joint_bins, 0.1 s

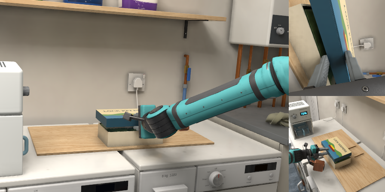R joints -16 -11 130 71 -34 31, 683 61 103, 93 -27 -24, 23 -7 97, 33. Base. Camera -343 864 428, 77 -62 -17, -62 -78 6

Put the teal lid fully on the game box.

128 128 128 127 128 129 59 128 128 128
